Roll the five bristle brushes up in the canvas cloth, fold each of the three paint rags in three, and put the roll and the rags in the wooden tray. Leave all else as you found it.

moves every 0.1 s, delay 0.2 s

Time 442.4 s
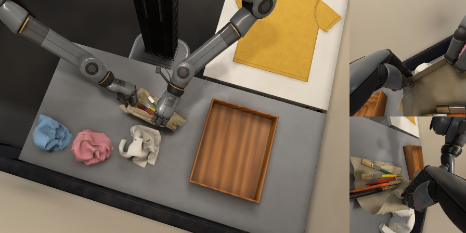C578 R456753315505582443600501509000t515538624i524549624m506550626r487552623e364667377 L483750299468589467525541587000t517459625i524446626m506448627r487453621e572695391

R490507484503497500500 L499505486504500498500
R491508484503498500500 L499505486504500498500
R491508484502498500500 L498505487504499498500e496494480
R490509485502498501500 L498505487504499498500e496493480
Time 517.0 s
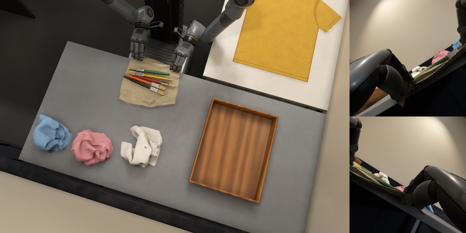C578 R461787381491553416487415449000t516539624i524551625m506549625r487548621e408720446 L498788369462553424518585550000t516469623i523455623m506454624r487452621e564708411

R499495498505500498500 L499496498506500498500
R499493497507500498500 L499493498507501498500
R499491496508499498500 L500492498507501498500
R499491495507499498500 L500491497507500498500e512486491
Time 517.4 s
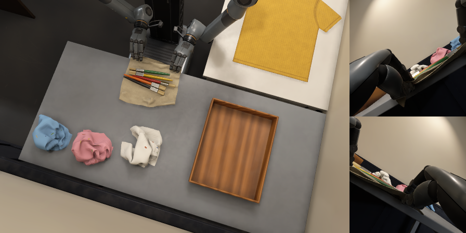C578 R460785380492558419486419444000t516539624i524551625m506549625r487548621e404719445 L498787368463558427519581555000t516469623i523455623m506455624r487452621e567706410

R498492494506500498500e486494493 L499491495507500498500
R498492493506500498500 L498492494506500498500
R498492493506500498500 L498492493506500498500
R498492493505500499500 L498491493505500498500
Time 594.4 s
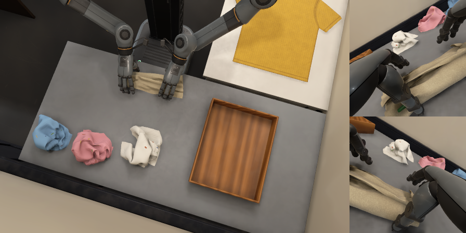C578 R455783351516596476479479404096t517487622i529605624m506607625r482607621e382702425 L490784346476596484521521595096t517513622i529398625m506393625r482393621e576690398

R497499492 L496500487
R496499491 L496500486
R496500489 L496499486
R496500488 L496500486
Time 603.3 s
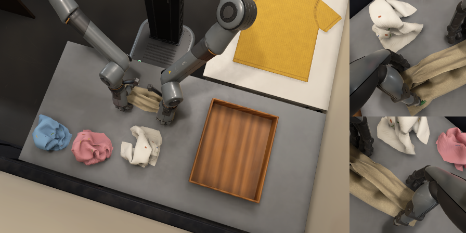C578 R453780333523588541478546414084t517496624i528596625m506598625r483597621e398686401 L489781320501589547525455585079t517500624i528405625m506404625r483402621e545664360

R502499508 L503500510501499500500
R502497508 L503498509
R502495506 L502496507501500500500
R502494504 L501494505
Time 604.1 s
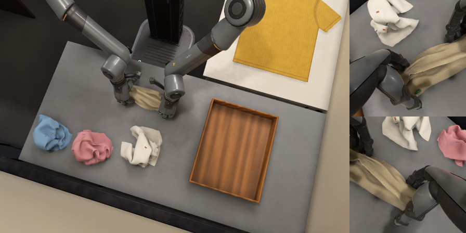C578 R455778339523588541478546414084t517496624i528596625m506597625r483597621e393685402 L491779326501588548525454585084t517504623i528403625m506403624r483403621e551661361

R500499500
hold
hold
hold
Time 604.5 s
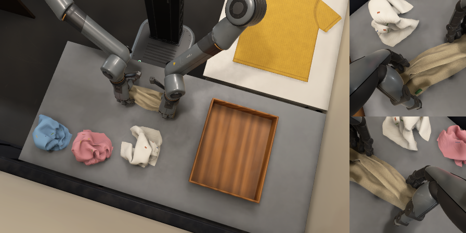C578 R455777339523588542478547415084t517496624i528596625m506597625r483597621e393684401 L491779326501588548525453585084t517504623i528403625m506403624r483403621e551661361

hold
hold
L500500501
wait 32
R499500499t500504500i500496500m500495500r500496500 L500499500
R498500498t500510500i499490500m500490500r501491500 L499499499
R498500496501500499500t500511500i499489500m500488500r501489500 L499498498
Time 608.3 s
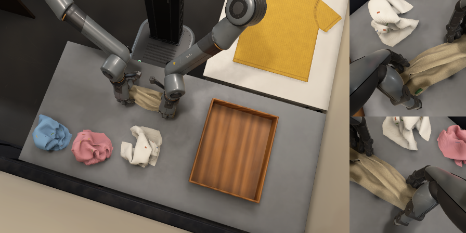C578 R455777339523588542478547415084t517496624i528596625m506597625r483597621e393684401 L491779326501588548525453585084t517504623i528403625m506403624r483403621e551661361

R497500495t500510500i499489500m500488500r501489500 L499497498e496496497
R495500494501500500500t500510500i499489500m500488500r501489500 L499497499
R495500495501500500500t500510500i499489500m500488500r501489500 L498497499
R495500495502500500500t500509500i500495500m500495500r500495500 L498497498
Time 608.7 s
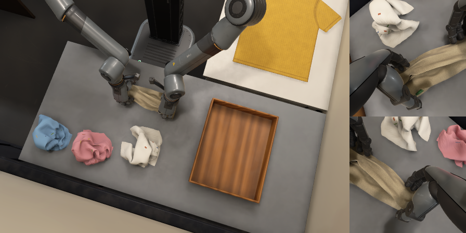C578 R454777337524587543478548415061t517507624i527584625m506585625r484586621e394684401 L491778326501588548525453585084t517504623i528403625m506403624r483403621e550660361

R495501495t500498500r501494500 L498498497
R495501496502500499500t500506499i500494499m500497499r501491500 L497499495
R494501498502500499500t500501500i500497500m500498500r500497500 L496499493
R493501498502500499500t500505500m500498500 L495500493
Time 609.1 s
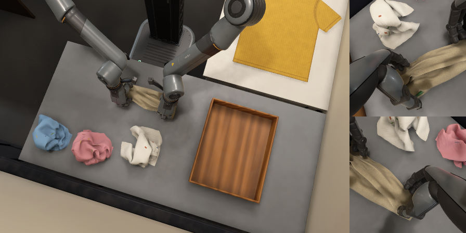C578 R452778335524586545479550416044t517515624i526576625m506576625r485575621e396684400 L490777325501588548525453585084t517504623i528403625m506403624r483403621e549659360

R493501498503500499500t500508499i500495500m500497500r500498499 L495501493
R493500499t500502500i500501500m500499500r500501499 L495501493
R494500499502500500500 L495500492
R493501499503500500500m500501500 L495500493
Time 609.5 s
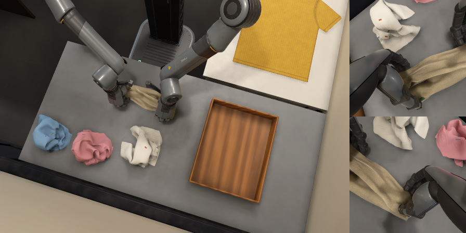C578 R449778334525583549479554418032t517523623i526570625m506572625r485571621e396684400 L487777321501588548525453585084t517504623i528403625m506403624r483403621e547660359

R494501499502500499500i500501500m500501500 L495500494
R496501500501500499500 L497502495
R498501501501500500500 L499503497
R500501502 L499503499
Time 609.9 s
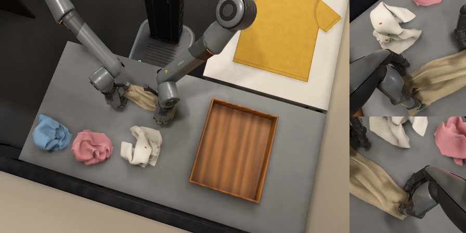C578 R446778334526582551480557420036t517521624i526573625m506573625r485573621e397684400 L485777318501588548525453585084t517504623i528403625m506403624r483403621e544661359

R501500503 L500503499
R501501504 L500503499
R501501504 L500503500
L500502500
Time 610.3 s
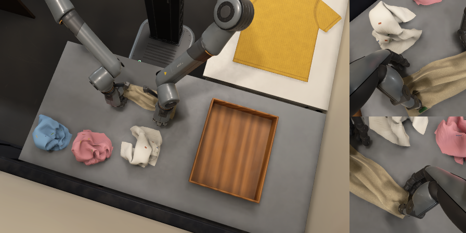C578 R446779334526581552480557420036t517521624i526573625m506573625r485573621e397684400 L485779318501588548525453585084t517504623i528403625m506403624r483403621e543663358

R500500502 L500501500
R500500501 L500501500
hold
L500500500
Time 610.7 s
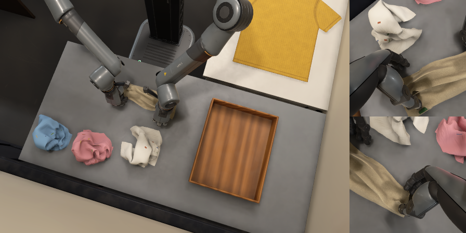C578 R446779335526581552480557420036t517521624i526573625m506573625r485573621e396684400 L485780318501588548525453585084t517504623i528403625m506403624r483403621e542664359

hold
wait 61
R499502500499500500500t500505500i500495500m500496500r500496500
R499504500497500501500t500506500i499494500m500495500
R498505500496500501500i499494500m500495500r500496500
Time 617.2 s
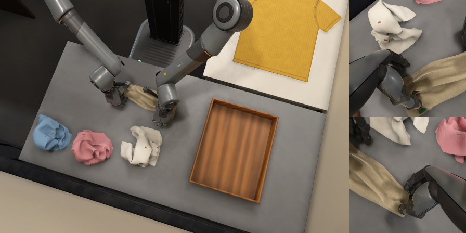C578 R446779335526581552480557420035t517521624i526573625m506573625r485573621e396685400 L485780317501588548525453585084t517504623i528403625m506403624r483403621e542664359

R498505500496500501500t500505500i499494500m500495500r500496500
R499503500497500501500t500504500i499494500m500495500r500496500
R500501501t500504500i499494500m500495500r500496500
R500500501499500500500t500505500i499494500m500495500r500496500
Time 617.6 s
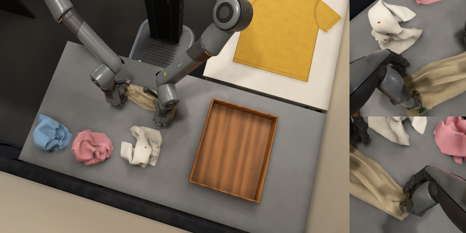C578 R446781335525584547479552418021t517528624i525565625m506566624r486567621e395685401 L485780317501588548525453585084t517504623i528403625m506403624r483403621e542664359

R500499501t500505500i499493500m500495500r500496500
Rt500505500i499493500m500495500r500496500
R500498501t500505500i499493499m500495500r500496500
Rt500505500i499493499m500495500r500496500
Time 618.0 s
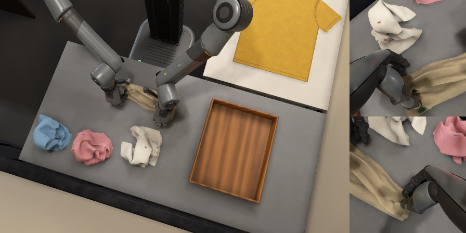C578 R446781335525585546479551417009t517533624i524557625m506560625r486563621e394686402 L485780317501588548525453585084t517504623i528403625m506403624r483403621e542664359

R500498501t500505500i499494499m500495500r500496500
Rt500505500i500495499m500495500r500496500
Rt500506500m500495500r500496500
R501499500t500507499m500494500r500496500
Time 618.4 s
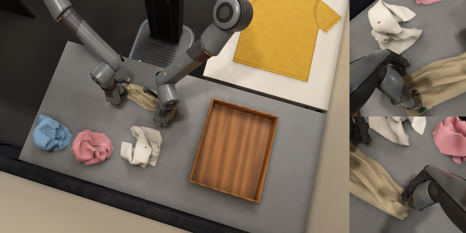C578 R446780336525585546479551417000t517538624i524550625m506554625r486558621e393685402 L485780317501588548525453585084t517504623i528403625m506403624r483403621e542664359

Rt501509498i500496499m500498499r501494500
Rt502519493i499490496m500494497r501493500
Rt503528488i499485493m500491495
Rt504531486i499483492
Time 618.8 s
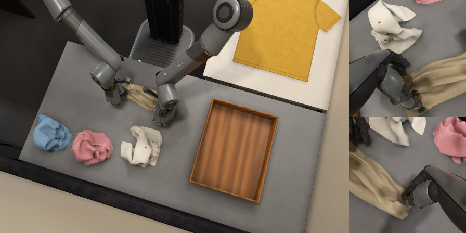C578 R446780336525585546479551417000t516539625i524549625m506552626r487552621e393685402 L485780317501588548525453585084t517504623i528403625m506403624r483403621e542664359

Ri499485493m500490495
Rt505530487
hold
hold
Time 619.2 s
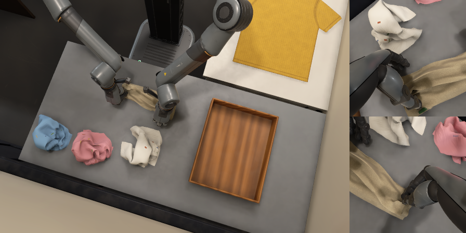C578 R446780336525585546479551417000t515541624i524548624m506552626r487548621e393685402 L485780317501588548525453585084t517504623i528403625m506403624r483403621e542664359

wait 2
R500498501
R500496501
R500494500
R501493501e497493498
R502492502
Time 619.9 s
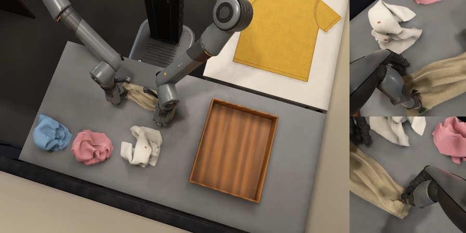C578 R446779336525585546479551417000t515541624i524548624m506552626r487548621e392685402 L485780317501588548525453585084t517504623i528403625m506403624r483403621e542664359

R502491502
R503492503
R504491504
R504491505
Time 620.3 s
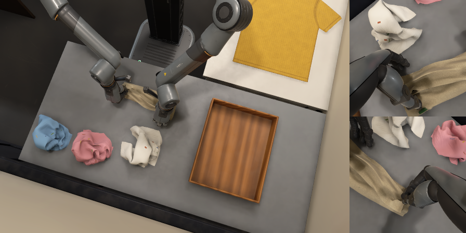C578 R447776337525585546479551417000t515541624i524548624m506552626r487548621e390682402 L485780317501588548525453585084t517504623i528403625m506403624r483403621e542664359

R504492505
R503494504
R502495502
hold
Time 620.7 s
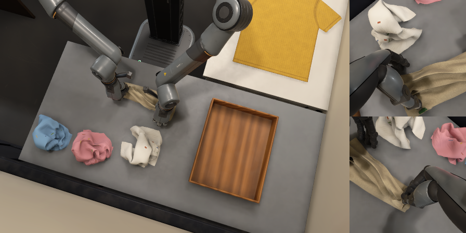C578 R448772339525585546479551417000t515541624i524548624m506552626r487548621e388681402 L485780318501588548525453585084t517504623i528403625m506403624r483403621e542664359

hold
hold
hold
hold
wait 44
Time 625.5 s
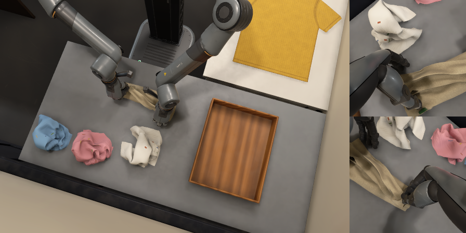C578 R449771339525585546479551417000t515541624i524548624m506552626r487548621e388681402 L485780317501588548525453585084t517504623i528403625m506403624r483403621e542664359

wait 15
R500500501 Lt500499500m500501500
R501499502 L498500500t500493500i500505500m500506500r501506500
R502497503 L495500499t500488500i499511500m500512500r501511500
R503495505 L492500499t500495500i499510500r501511500
R503493507499500500500 L490500498t500495500i500503500m500505500r500504500
R503494509 L489501498t500499500m500500501r500503500
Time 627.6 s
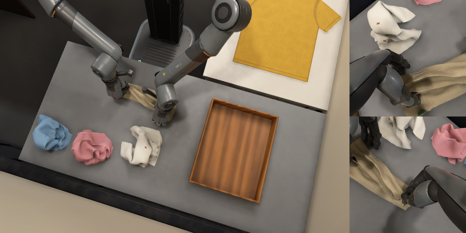C578 R449770340525585546479551417000t515541624i524548624m506552626r487548621e387680402 L484780317501588548525453585068t517495624i527411625m506411624r484411621e541664358

R504495510 L489501499t500491500i500502500m500501500
R504497510 L492502501t500498500i500501500
R504500510500500500500 L493502502t500496500i500501500m500502499
R504502511 L494502504t500502500i500501500
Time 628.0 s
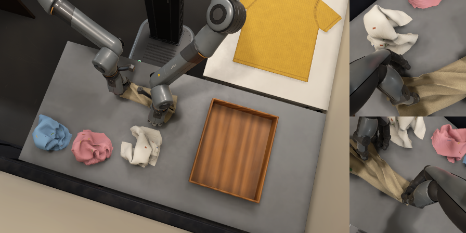C578 R451768344525586545479550416000t515541624i524548624m506552626r487548621e384680403 L479780317501588548525453585060t517490624i527413625m506414625r484415621e538666358

R503502511 L495502504
R502501509 L496502503
R502501506 L497502502
hold
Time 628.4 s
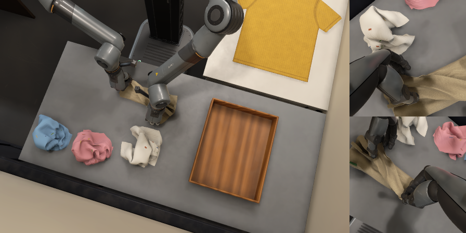C578 R452769348524586545479550416000t515541624i524548624m506552626r487548621e382680405 L477781318501588548525453585059t517491624i527415625m506416624r484415621e536667358

hold
hold
hold
hold
hold
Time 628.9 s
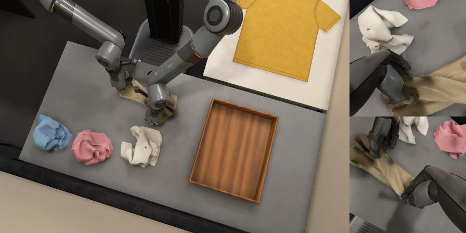C578 R453769349525586545479550416000t515541624i524548624m506552626r487548621e382681405 L476782318501588548525453585060t517491624i527415625m506416624r484415621e536667358

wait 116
R500499500 L500499500500501500500t500497500i500502500m500503501r500503500
R500498499 L499498499500502500500t500495500i500504500m500504501r500505500
R500497498e500496497 L499496499501504500500t500496500m500504500
R500497497 L499495499501505499500i500504500
R500497497 L499495498501505499500t500494500m500502500r500505500
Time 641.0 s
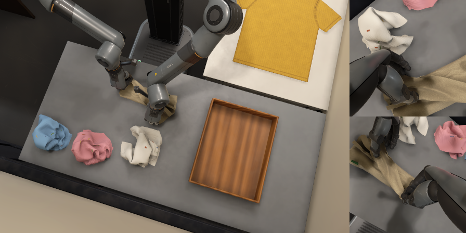C578 R453768349525586545479550416000t515541624i524548624m506552626r487548621e382681405 L476781318502588548527453584054t517488624i527417625m506419625r484419621e536667358

R501497497 L498495498501506500500t500499500m500501500r500500499e495495498
R501497497 L498495498501507500500m500499500r500499500
R501496497 L498496498501508499500m500499500
R501496496 L497498498501511498500
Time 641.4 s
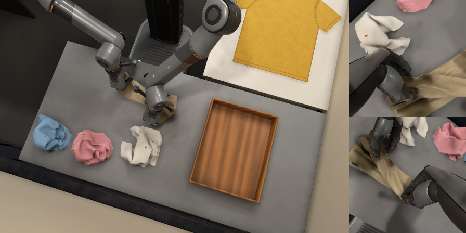C578 R453767348524586545479550416000t515541624i524548624m506552626r487548621e382679404 L476779318506587549533452581048t517484624i527420625m506421625r485422621e534666357

R501497496 L496499498502514497500t500501500
R501497496 L495500498502515497500
R500497495 L496501498502515497500
R500497495 L496500498502516497500
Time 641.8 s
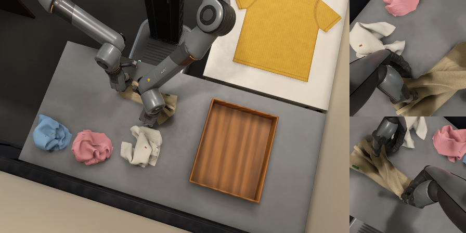C578 R453766346524586545479550416000t515541624i524548624m506552626r487548621e383679403 L475778316519585549546449572050t517486624i527420625m506420625r484420621e531666357

R501497496 L496500498502516497500
R501497496 L495500498502515497500
R501497496 L496501498502514497500
R501497497 L497502499501511498500
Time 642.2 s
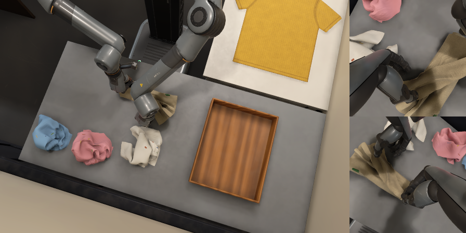C578 R454764344524586545479550416000t515541624i524548624m506552626r487548621e384678403 L473778315533583545560444558050t517486624i527420625m506420625r484420621e524670358

L498505501501507498500
L499507502500503499500
R500500500 L499507502500501500500
L500505501
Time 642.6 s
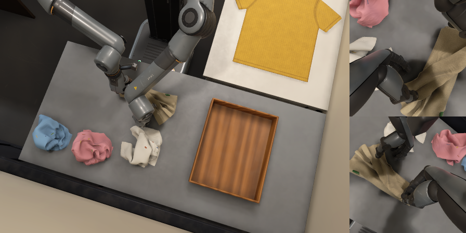C578 R454763343524586545479550416000t515541624i524548624m506552626r487548621e385678402 L472780315542580542565441547050t517486624i527420625m506420625r484420621e518673359

L500504501
hold
hold
hold
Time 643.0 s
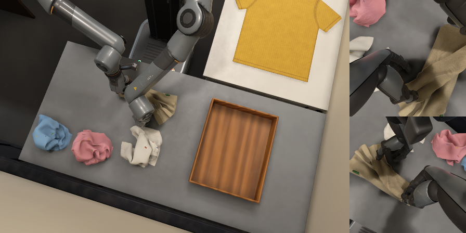C578 R454764343524586545479550416000t515541624i524548624m506552626r487548621e385678402 L472782316542581541566441547050t517486624i527420625m506420625r484420621e517675360

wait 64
L501498500499499501500t500497500i500503500m500503500r500503500
L502495500t500492500i499509500m500508500r501508500
L504492499498497502500t500488500i499512500m500512500r501512500e512487494
L505490498497496503500t500497500i500502500m500501500r501506500
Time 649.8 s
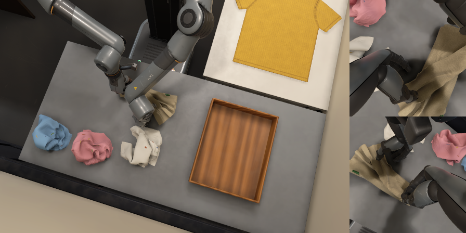C578 R454764343524586545479550416000t515541624i524548624m506552626r487548621e385678402 L472782316542581541566442548049t517486624i526421625m506420625r484420621e518675360

L507491499497494504500t501488498i500506498m500503499r501506500
L507493499496493505500t500498500i500503500m500504500
R500500501 L508496498494491506500t500497500i500504500m500505500
R500501501 L508499497492489506500t500501500i500499500m500499500
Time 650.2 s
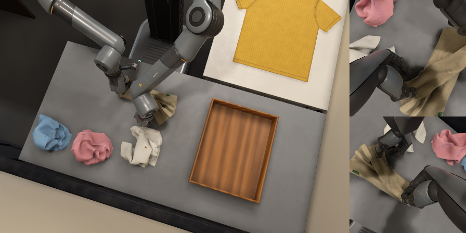C578 R454764343524586545479550416000t515541624i524548624m506552626r487548621e385678402 L474779315537584540565446553033t517478624i526429625m506427625r485430621e524669357

R500501502 L509501497492487507500t501488497i500506498m500502499
R501501502 L509501498492487507500t500499500i500501500m500502500
L509502498492487507500t500497500i500503500m500502500
R501501501 L508502498492487507500t501492498i500506499m500504499
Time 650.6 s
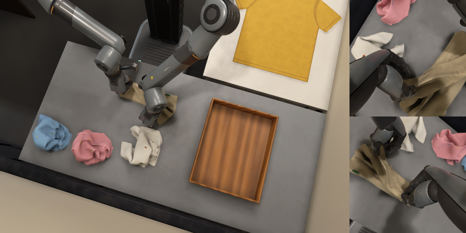C578 R454764343524586545479550416000t515541624i524548624m506552626r487548621e385678402 L477778313522591535559459569023t517472623i525433624m506431624r486433621e535665357

R501501502 L508502498492488507500t500504501i500498500m500500501
R500501502 L507502498492488507500
R500501501 L507502498491487507500
R500501501 L508501498491487507500
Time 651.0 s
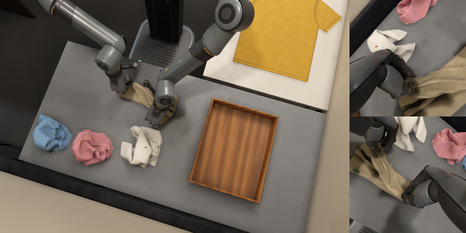C578 R454764344524586545479550416000t515541624i524548624m506552626r487548621e385678402 L480779312506596526548474584013t518465622i525438623m506434624r486433621e545667360

R501501502 L508501498491488508500
R501501502 L508502497491488507500
L507503498492488506500
R500501501 L506504498493490506500m500500499
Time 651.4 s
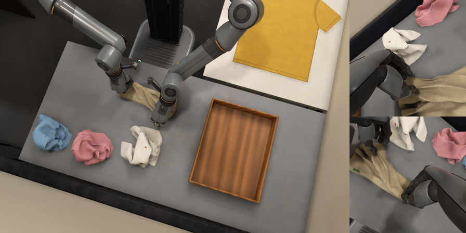C578 R454765344524586545479550416000t515541624i524548624m506552626r487548621e384679403 L483779311492599513533490594024t517473624i525433624m506433625r486433621e556676369

L504507499495494504500
L502509500498497502500
L500507500
L500505500
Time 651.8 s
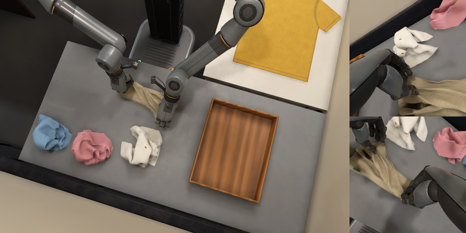C578 R454765345524586545479550416000t515541624i524548624m506552626r487548621e384679403 L486781310483599502519502598024t517474624i525433624m506433624r486433621e561685377

hold
hold
hold
hold
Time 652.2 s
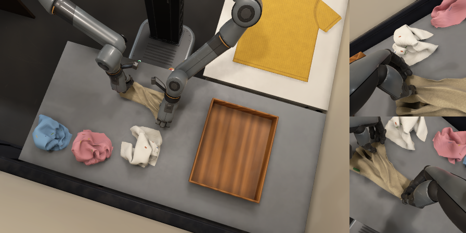C578 R454765345524586545479550416000t515541624i524548624m506552626r487548621e384679403 L486783310483598501518502598024t517474624i525433624m506433624r486433621e560687378

hold
hold
hold
L500500500
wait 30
L500503499e497500499
L499507499e495503499
L499507499e496505501
L500507500e497505502
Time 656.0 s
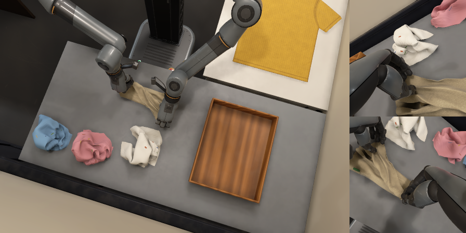C578 R454765345524586545479550416000t515541624i524548624m506552626r487548621e385679403 L486784309483598501518502598024t517474624i525433624m506433624r486433621e559687377

L500505501e498503502
L501504501e499503501
Le500502501
R500500500 Lm500500501r500499500
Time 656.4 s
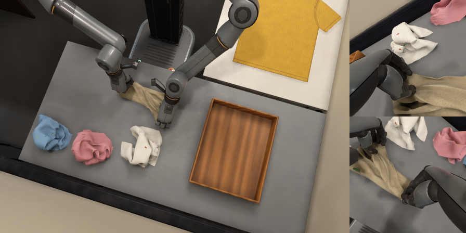C578 R454765345524586545479550416000t515541624i524548624m506552626r487548621e385679403 L485787309483598501518502598024t517474624i525433624m506433624r486433621e558689378

hold
hold
Lm500499501
hold
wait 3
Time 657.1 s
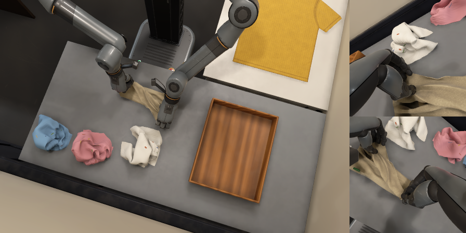C578 R454765345524586545479550416000t515541624i524548624m506552626r487548621e384679403 L485787309483598501518503598024t517474624i525433624m506434624r486432621e558689378

Lt500495500i500503500m500504500r500505500
hold
Lt500495500i500503500m500504500r500505500
Lt500495500i500504501m500504501r500505500
Lt500496500m500504501r500505500
L500503502t500496500i500505500m500504500r500505500
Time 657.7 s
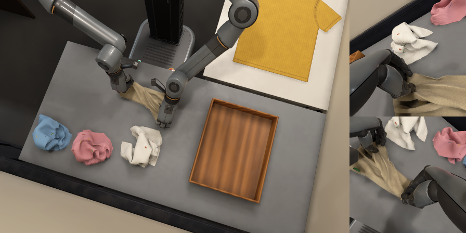C578 R454765345524586545479550416000t515541624i524548624m506552626r487548621e384679403 L486787309483598501518503598016t517469624i525436624m506437624r486437621e558689378

Lt500495500i499507499m500505500r500505500
Li499507500r500505500
Lt500495500m500504501r500505500
Lt500495500i499506500m500504501r500505500
